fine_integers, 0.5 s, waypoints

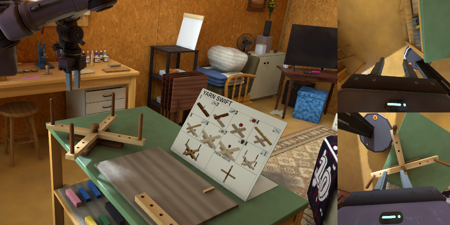R 334 -70 256, 0 0 -100, 85 53 0, 36. L 448 387 205, 0 0 -100, -30 -95 0, 52. Base. Camera -64 -1270 647, 55 75 -36, 82 -56 9
33389,-7019,25577,-15160,-27509,-54,3588,44819,38694,20529,31030,-4778,-15,5217,0,0,0

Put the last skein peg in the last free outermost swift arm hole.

36179,-20917,27189,-15175,-27545,0,3588,44750,38764,20539,31045,-4774,-8,5217,-3,-20,-2
